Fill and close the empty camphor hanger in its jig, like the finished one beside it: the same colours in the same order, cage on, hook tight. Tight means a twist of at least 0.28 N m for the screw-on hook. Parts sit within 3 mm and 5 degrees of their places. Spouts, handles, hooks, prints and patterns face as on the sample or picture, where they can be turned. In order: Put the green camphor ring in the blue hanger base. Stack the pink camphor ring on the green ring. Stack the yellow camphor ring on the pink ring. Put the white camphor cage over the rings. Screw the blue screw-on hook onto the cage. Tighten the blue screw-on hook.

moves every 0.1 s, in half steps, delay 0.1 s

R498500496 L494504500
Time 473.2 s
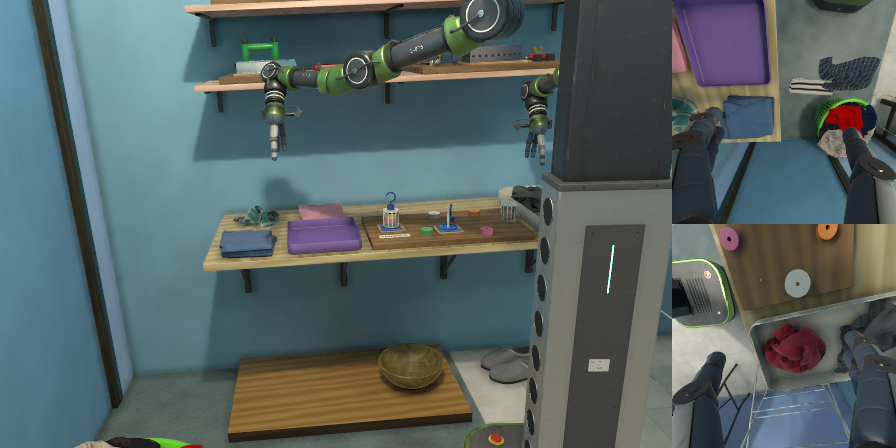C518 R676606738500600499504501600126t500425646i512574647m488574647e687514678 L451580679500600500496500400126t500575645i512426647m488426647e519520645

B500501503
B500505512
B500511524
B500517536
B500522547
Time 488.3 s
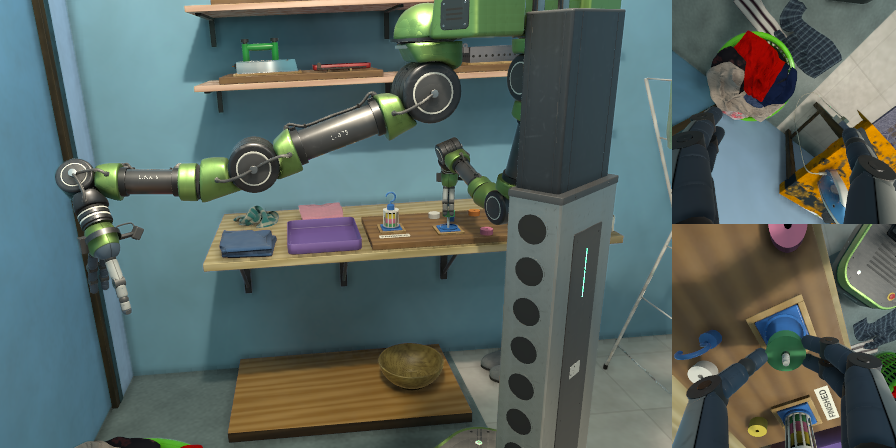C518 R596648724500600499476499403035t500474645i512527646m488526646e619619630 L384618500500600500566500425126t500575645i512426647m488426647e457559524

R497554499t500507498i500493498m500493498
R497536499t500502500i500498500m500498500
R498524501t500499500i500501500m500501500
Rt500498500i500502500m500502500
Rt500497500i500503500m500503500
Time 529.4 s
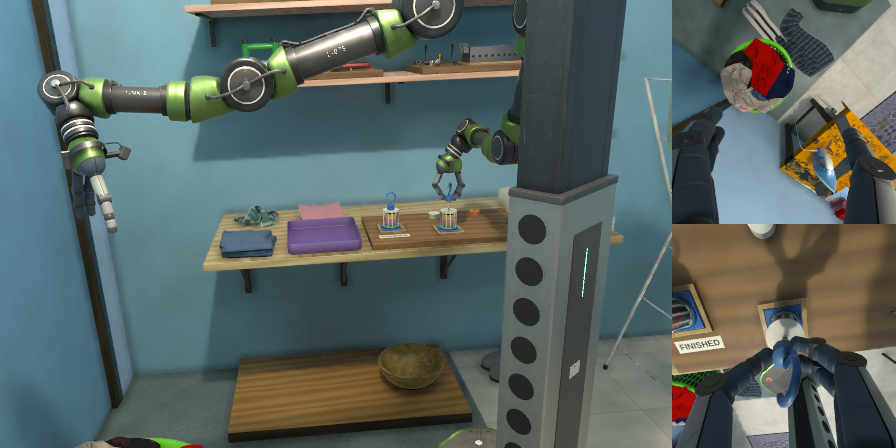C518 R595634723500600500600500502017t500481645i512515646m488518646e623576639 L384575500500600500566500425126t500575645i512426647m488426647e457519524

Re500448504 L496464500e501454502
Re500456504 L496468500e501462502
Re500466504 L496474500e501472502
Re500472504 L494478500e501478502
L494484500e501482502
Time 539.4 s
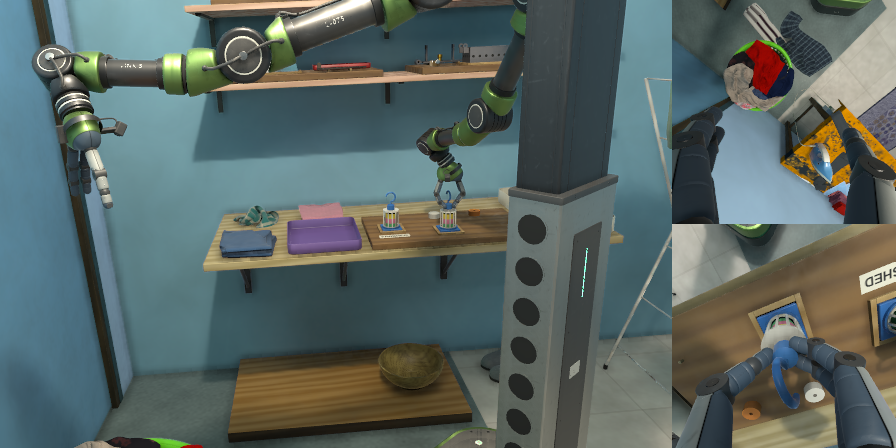C518 R595642724499600501408499539017t500482645i512514646m488518646e608553656 L384565500500600500566500425126t500575645i512426647m488426647e457506524

R502502495496654500500
R500500496496654500500
R500500496496654500500
R498502494496654500500
R498502494496656502500
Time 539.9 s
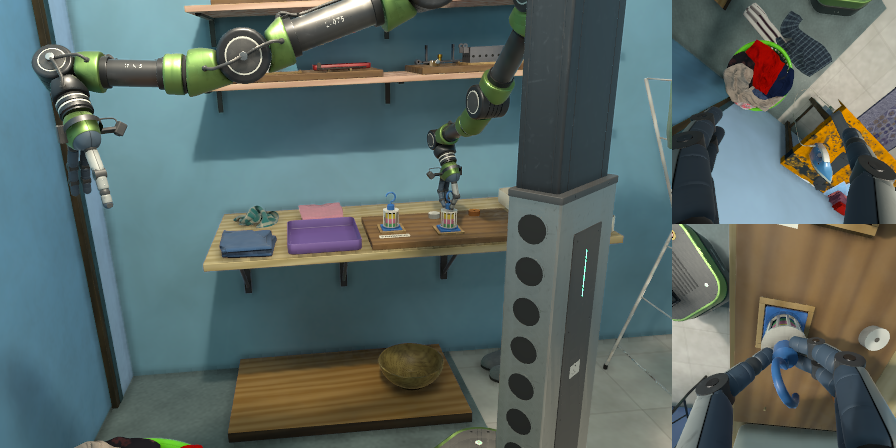C518 R596642724501600501486499599017t500481645i512514646m488518646e612547666 L384565500500600500566500425126t500575645i512426647m488426647e457506524

R496502495497656503500
R496502495499654503500
R494502496499654503500
R494502496499654503500
R494502496499656503500
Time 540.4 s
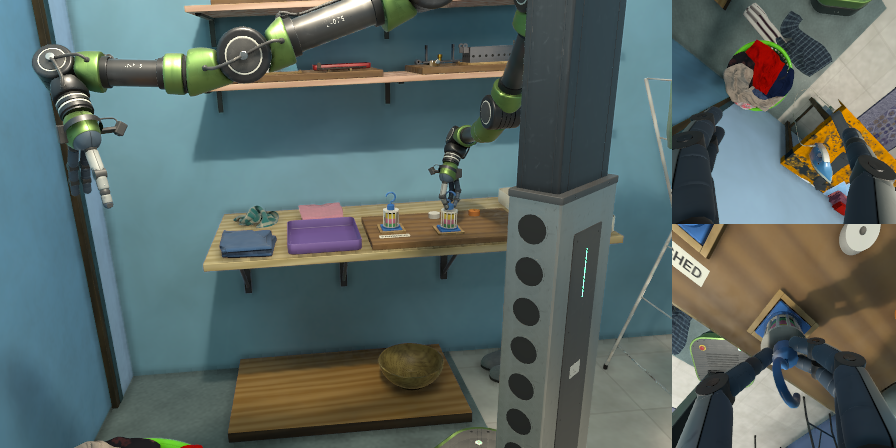C518 R596642723502600501578498563017t500482645i512514646m488518646e620556654 L384565500500600500566500425126t500575645i512426647m488426647e457506524

R492502497500656504500
R493502499502654504500
R494502500502654504500
R494502500502654504500
R494502502503652503500t500507498i500495499m500493498
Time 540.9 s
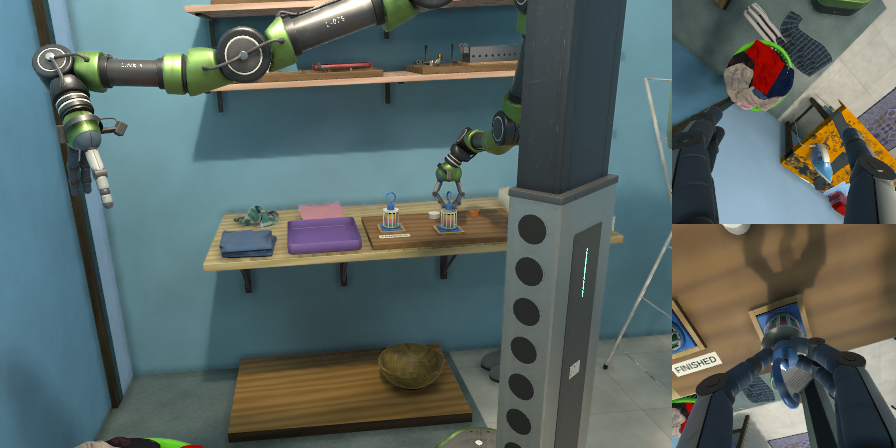C518 R595642723501600499594498466017t500482645i512514646m488518646e623565635 L384565500500600500566500425126t500575645i512426647m488426647e457506524

R494500502503638503500t500502499i500498499m500498499
R495500504505616502500t500499500i500501500m500501500
R493500505505576502500t500498500i500502500m500502500
R495500504504542500500t500497500i500503500m500503500
Rt500497500i500504500m500503500
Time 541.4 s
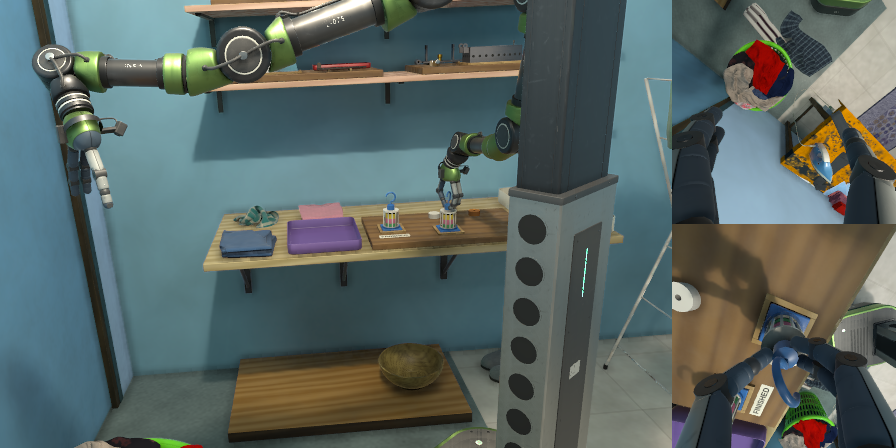C518 R595641724500600500549500413022t500479645i512516646m488521646e623567627 L384565500500600500566500425126t500575645i512426647m488426647e457506524

hold
Ri500503500m500501500
Ri500501500
R498502501500496500500i500503500
R498502501500472500500t500499500i500503500
R497502499498440501500i500503500m500501500
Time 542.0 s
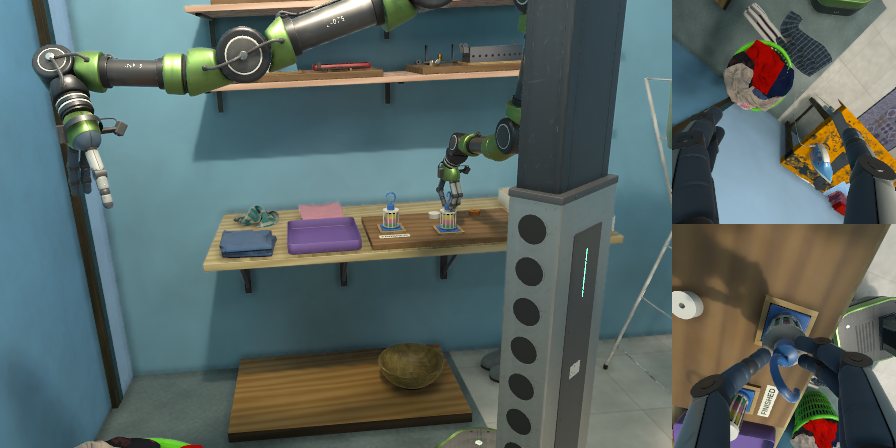C518 R595641724500600500547500412027t500477645i512521646m488522646e623567627 L384565500500600500566500425126t500575645i512426647m488426647e457506524

R497502499499404498500
R496502500500376500500
R496502500500358500500
R494500502501350502500
R494500502501346502500
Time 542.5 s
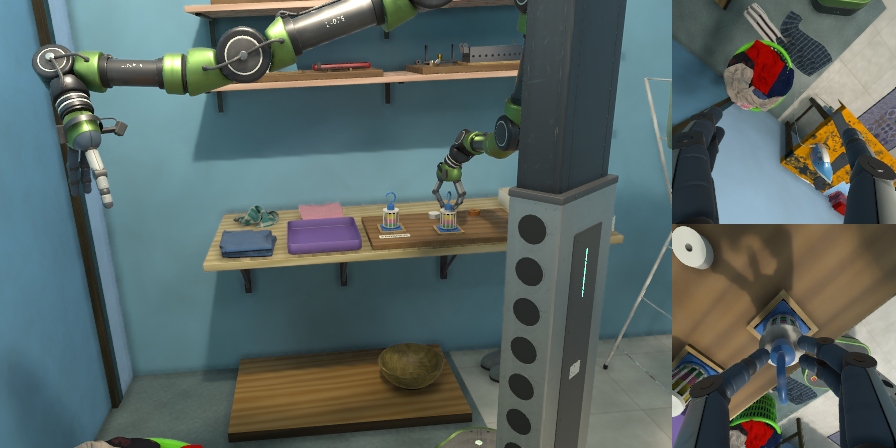C518 R595642723501600499593498463030t500476645i512523646m488523646e623564636 L384565500500600500566500425126t500575645i512426647m488426647e457506524

R494500502499346503500
R496500500499346503500
R497500499499348503500
R499500498498348501500
R499500498498348501500
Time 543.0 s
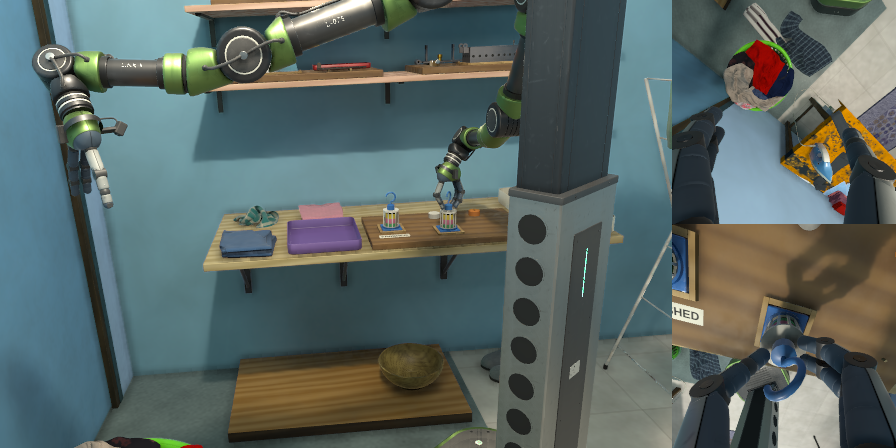C518 R595642723501600501585499552030t500476645i512523646m488523646e621558651 L384565500500600500566500425126t500575645i512426647m488426647e457506524

R497500499497346499500
R497500497497346499500
R497500497497346499500
R497500499497346499500
R497500499497348499500
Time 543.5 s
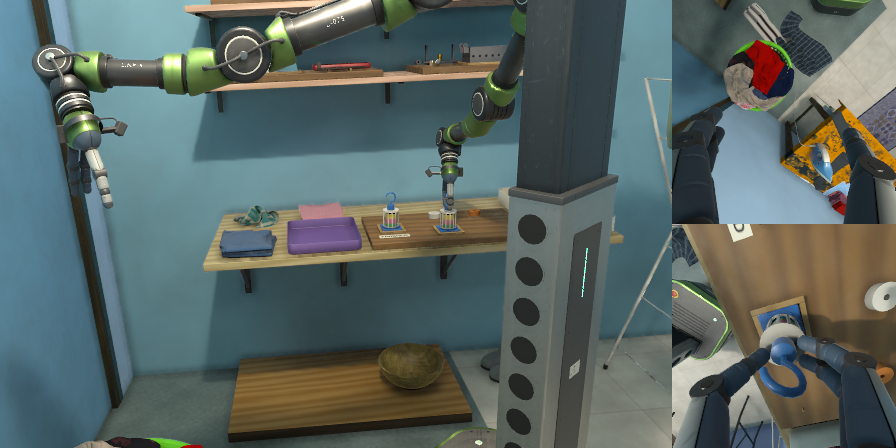C518 R595642723499600501489499599030t500476645i512523646m488523646e612547666 L384565500500600500566500425126t500575645i512426647m488426647e457506524

R498500501499348498500
R499502498499348498500
R500502500501346497500
R499502498501346497500
R498502501501346497500
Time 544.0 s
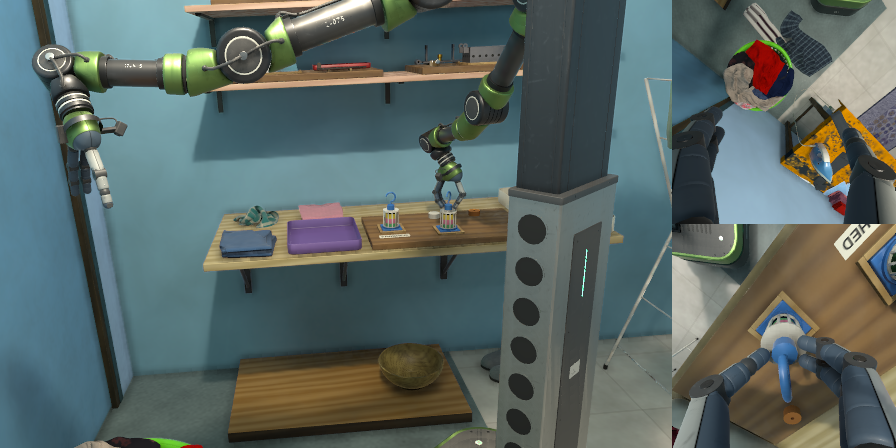C518 R595641723499600500414499552030t500476645i512523646m488523646e609552658 L384565500500600500566500425126t500575645i512426647m488426647e457506524

R498502501501346497500
R498502501501348497500
R497502499501348497500
R497500499501348497500
R497500499502346499500
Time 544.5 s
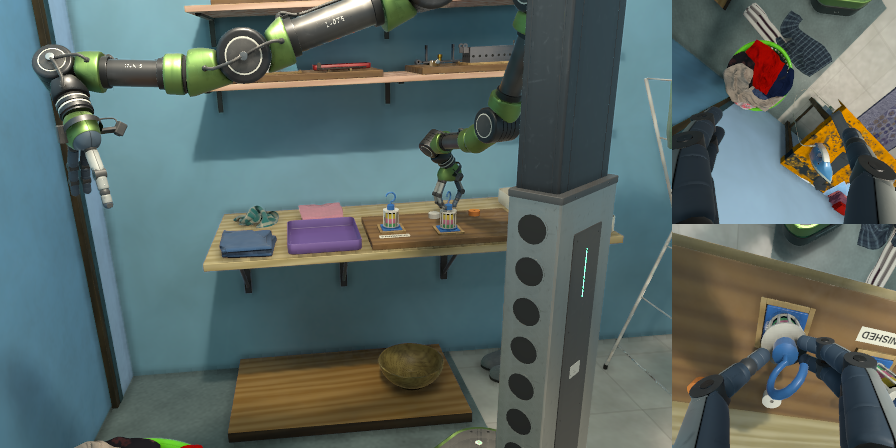C518 R595642724499600499417499444030t500476645i512523646m488523646e615563637 L384565500500600500566500425126t500575645i512426647m488426647e457506524

R498500501502350499500t500503500i500497500m500497500
R499502503504364500500t500504500i500496500m500496500
R500500504504392500500t500504500
R497502503504452500500t500499500i500496500m500496500
R497502503503518501500i500496500m500496500
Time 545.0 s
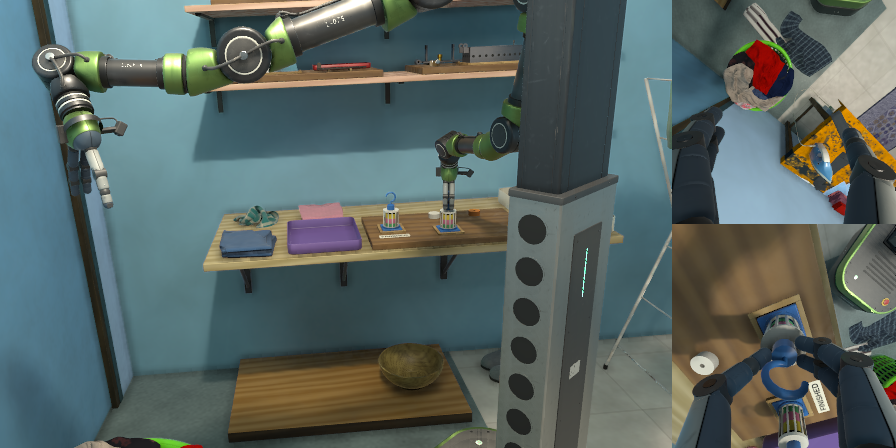C518 R595641724500600499493499400023t500479645i512519646m488520646e621567627 L384565500500600500566500425126t500575645i512426647m488426647e457506524

R496504502500578500500i500496500m500496500
R496502502500618500500i500496500m500496500
R497502503501640497500i500496500m500495500
R500500504501650497500i500501500m500495500
R502500504501654497500t500502500i500499500m500499500
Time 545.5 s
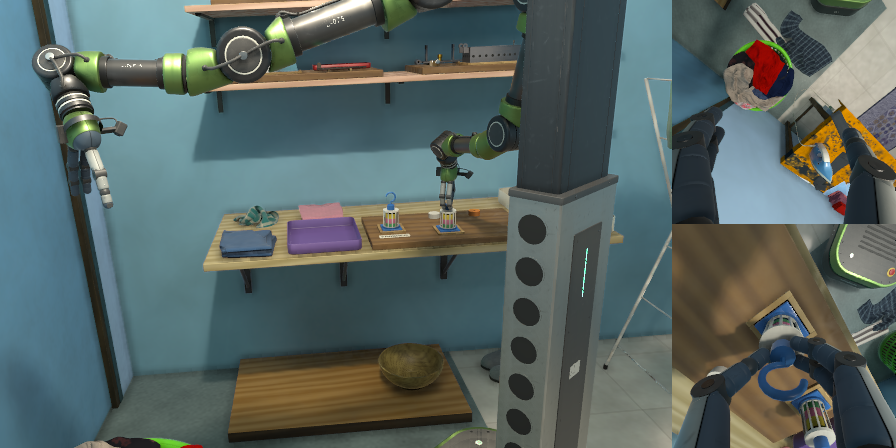C518 R595642723499600499440498420021t500476645i512514646m488515647e616564634 L384565500500600500566500425126t500575645i512426647m488426647e457506524

R502502504501654497500t500506498i500497498m500497498
R503502501498654496500t500510497i500493498m500494497
R503502501498654496500t500510497i500492498m500492497
R504500498497654497500
R501500497497654497500i500492497m500492497
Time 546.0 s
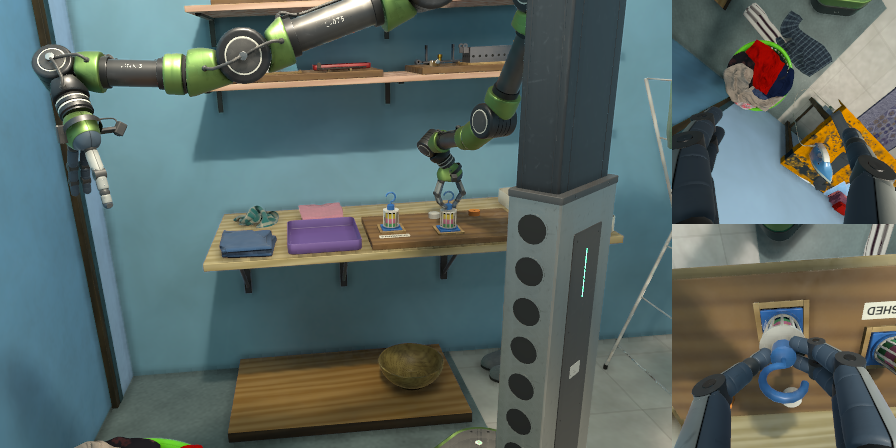C518 R595642724498600501400498499018t500479645i512514646m488515646e610558649 L384565500500600500566500425126t500575645i512426647m488426647e457506524

R501500497497654497500
R500500496496654500500
R500500496496656500500
R500500494496656502500
R500500494496654502500
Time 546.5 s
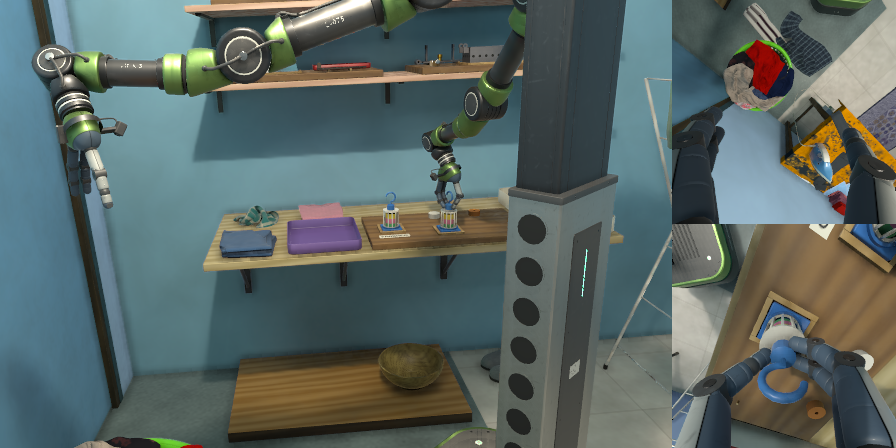C518 R596642724500600502448499585018t500479645i512514646m488515646e609548665 L384565500500600500566500425126t500575645i512426647m488426647e457506524

R498502494496654502500
R496502495496654502500
R494502496498654501500
R494502496499654503500
R494502496499654503500
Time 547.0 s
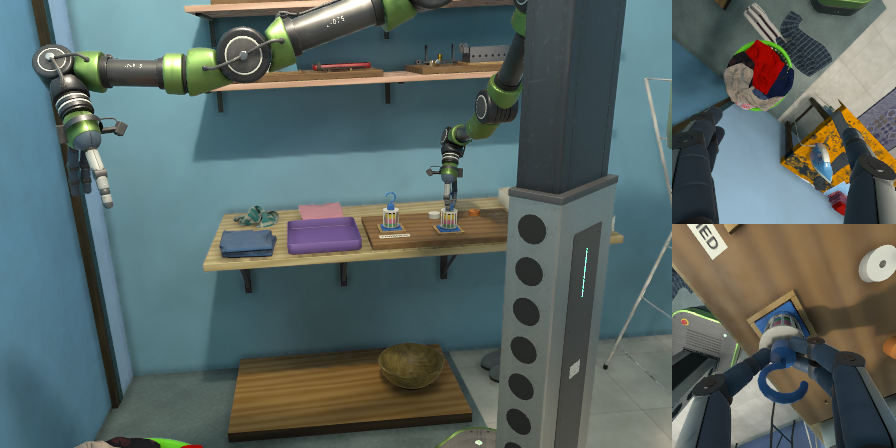C518 R596642723502600501555499584018t500479645i512514646m488515646e619554658 L384565500500600500566500425126t500575645i512426647m488426647e457506524

R494502496500656504500
R493500499500656504500
R493500499502656504500
R492502501501654502500
R492502501503654501500
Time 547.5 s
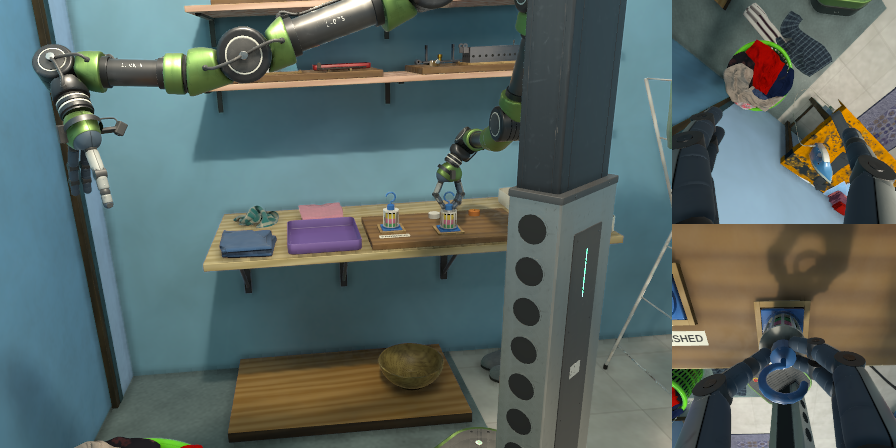C518 R596642723502600499600498496018t500479645i512514646m488515646e623564639 L384565500500600500566500425126t500575645i512426647m488426647e457506524

R493500503503650503500t500506498i500495498m500494498
R494500502505636502500t500502499i500498499m500498499
R495498504505614502500t500499500i500501500m500501500
R496498506505576502500t500498500i500502500m500502500
Rt500497500i500503500m500503500
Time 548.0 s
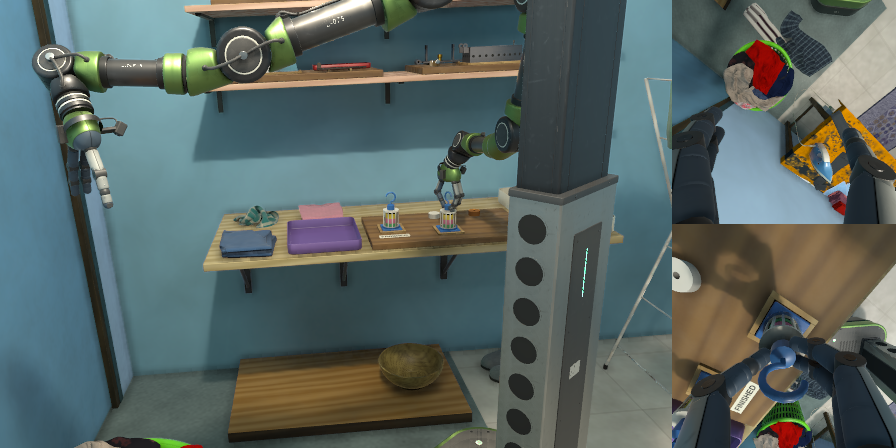C518 R595642723501600499557499418021t500477645i512515646m488516646e623567627 L384565500500600500566500425126t500575645i512426647m488426647e457506524

R495500504503518501500t500497500i500503500m500503500
Rt500499500
Rt500502500i500502500m500502500
Rm500501500
hold
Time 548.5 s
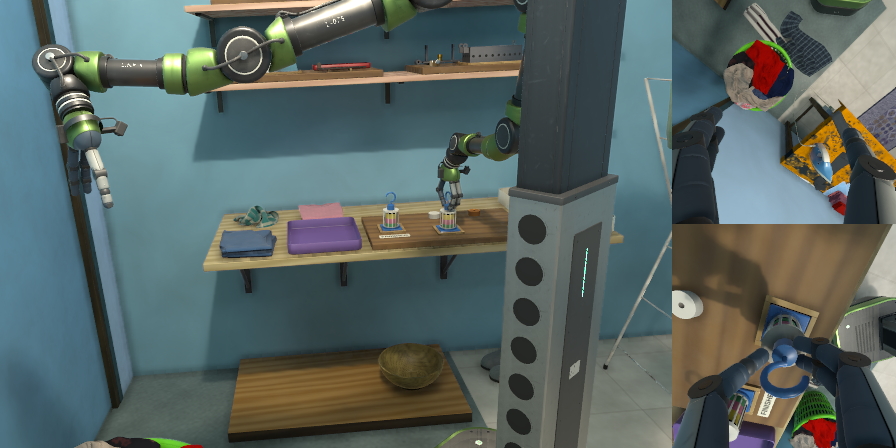C518 R595642724500600500547500412025t500477645i512519646m488520646e623567627 L384565500500600500566500425126t500575645i512426647m488426647e457506524

R497502499500496500500
R497502499500472500500t500499500i500504500m500503500
R499502498499440498500
R499502498499404498500
R497502499500376500500
R496502500501358502500m500501500
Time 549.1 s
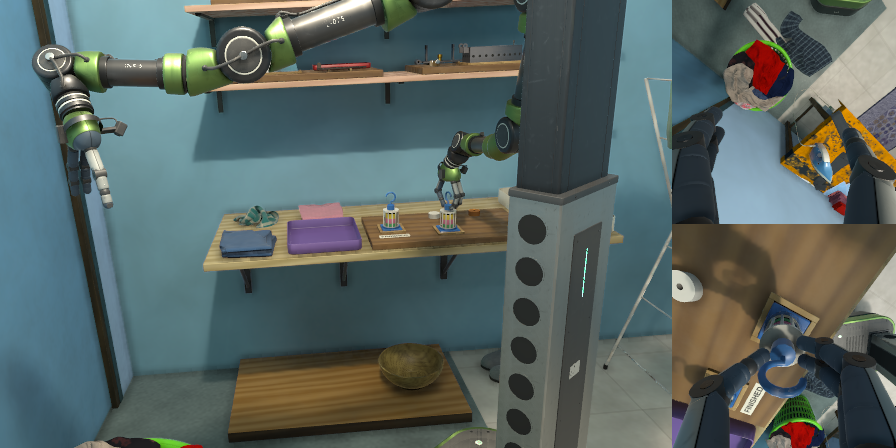C518 R595642723501600499572499431029t500476645i512522646m488523647e623566630 L384565500500600500566500425126t500575645i512426647m488426647e457506524

R494500502501350502500
R494500502501346502500
R494500502499346503500
R496500500499346503500t500500501
R497500499498348501500
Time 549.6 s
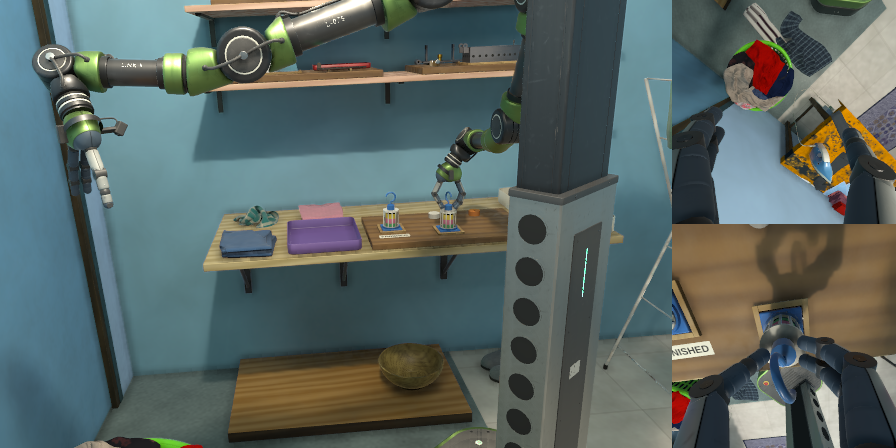C518 R595642723501600501597499524030t500476645i512523646m488523647e622560648 L384565500500600500566500425126t500575645i512426647m488426647e457506524

R497500499498348501500
R497500499498348501500i500501501
R497500499497346499500
R499500498497346499500
R497500497497346499500
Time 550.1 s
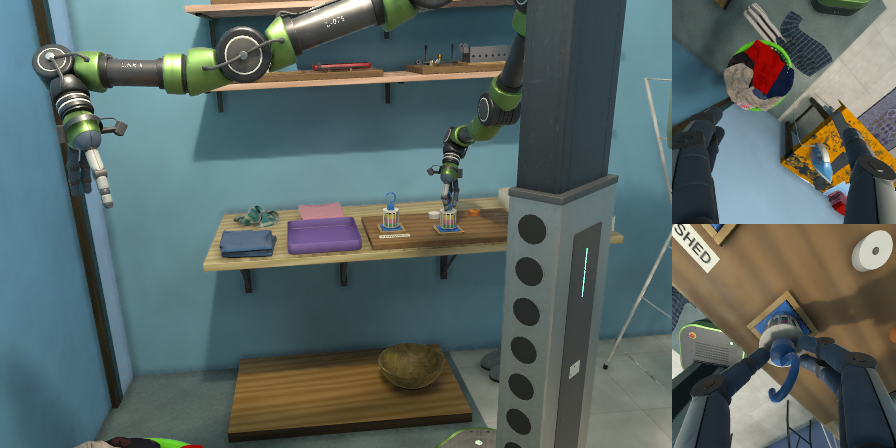C518 R595642723500600501540499592030t500476646i512524647m488523647e617551662 L384565500500600500566500425126t500575645i512426647m488426647e457506524

R497500499497348499500
R497500499497348499500
R497500499499348498500
R499502498499346498500
R500500500499346498500
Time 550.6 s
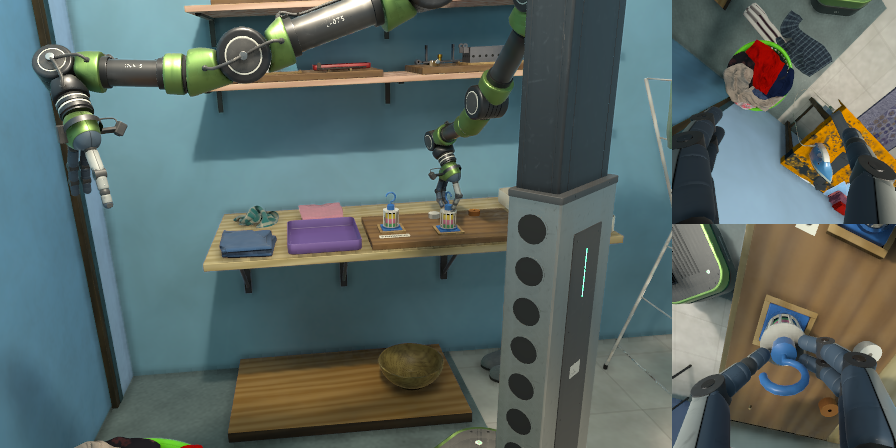C518 R595642723499600501434499575030t500476646i512524647m488523647e609550661 L384565500500600500566500425126t500575645i512426647m488426647e457506524

R500502500499346498500
R498500501501346497500
R497502499501346497500
R497500499501348497500
R497502499501348497500
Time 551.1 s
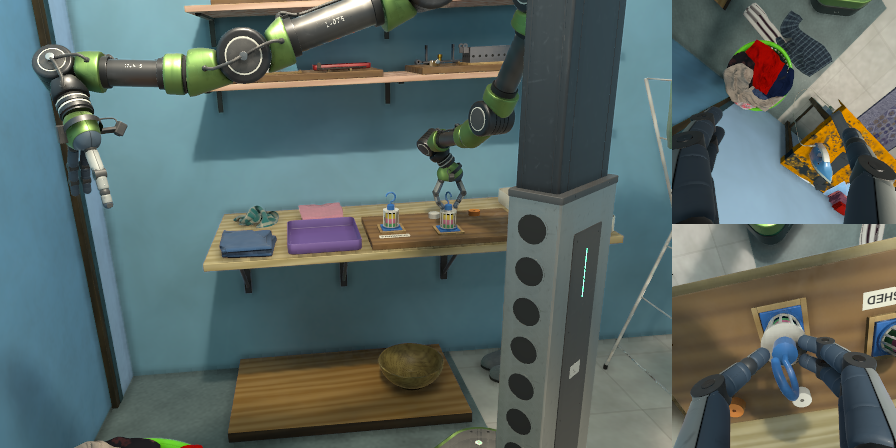C518 R595642724499600499402498481030t500476646i512524647m488523647e612560644 L384565500500600500566500425126t500575645i512426647m488426647e457506524

R498502501502348499500
R498502501502346499500
R498502501504350500500t500505500i500495500m500496500
R498500501504364500500t500506500i500494500m500495500
R499500503504392500500t500506500i500494500m500495500
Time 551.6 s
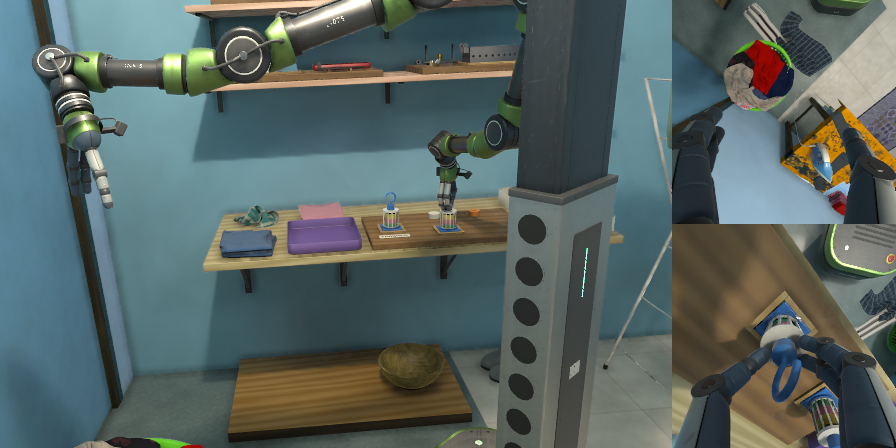C518 R595642723500600498465498406026t500478646i512522647m488522647e620566629 L384565500500600500566500425126t500575645i512426647m488426647e457506524

R497500503504452500500t500500499i500494499m500495500
R497502503502516499500i500494499m500499500
R496504502500576500500i500494500
R496504502500614500500t500501500i500501500m500499500
R497502503502638499500t500506498i500499499m500496498
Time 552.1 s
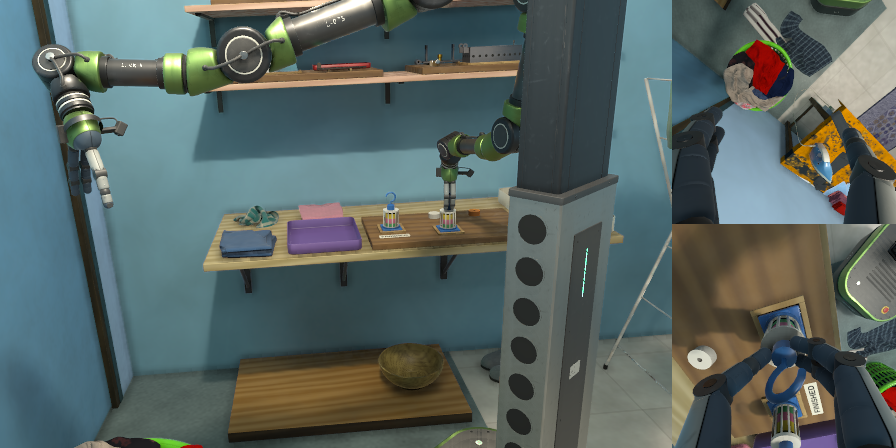C518 R595642724500600499483499402021t500478645i512514647m488519647e620566628 L384565500500600500566500425126t500575645i512426647m488426647e457506524

R500502504501648497500t500511497i500496498m500493498
R500502504501654497500t500512496i500493497m500491497
R502502504501654497500
R501500502500654496500
R502502499498654496500t500509497
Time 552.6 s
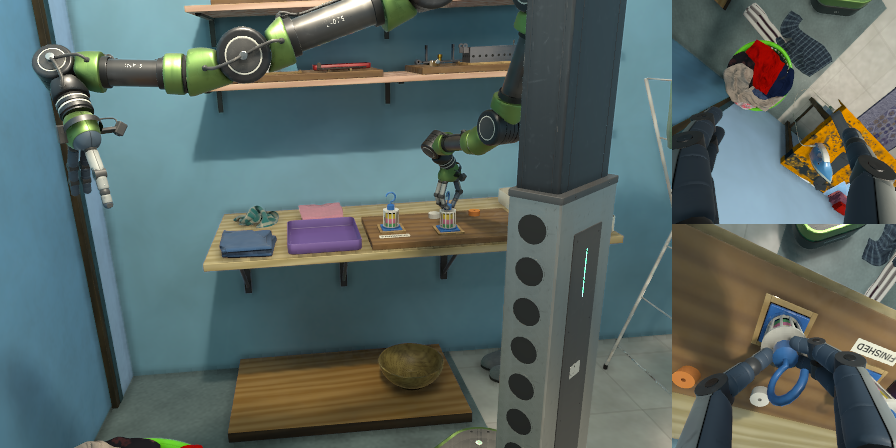C518 R595642724498600500406498467018t500481645i512514646m488517646e611560644 L384565500500600500566500425126t500575645i512426647m488426647e457506524

R502502499497656497500
R501502497497656497500
R503502497497656497500
R503502497497654497500
R503500497496654500500
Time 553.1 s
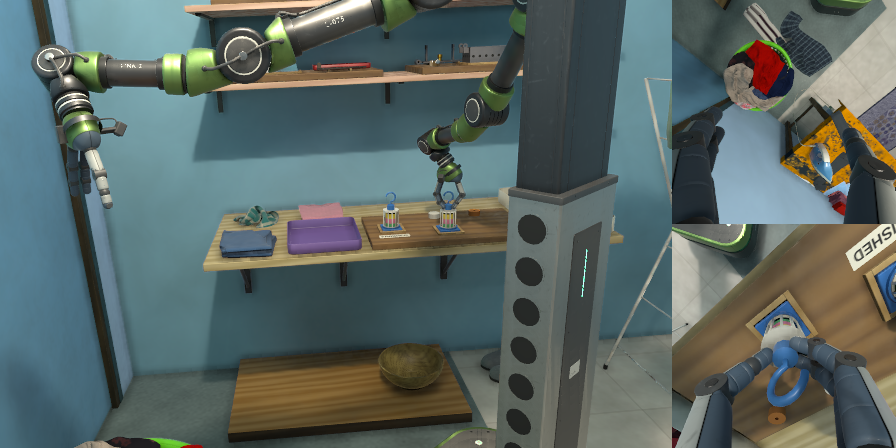C518 R595642724499600501417499555017t500481645i512514646m488517646e608551659 L384565500500600500566500425126t500575645i512426647m488426647e457506524

R500500496496654500500
R500500496496656502500
R498502494496656502500
R498502494498656501500
R496502495496654502500
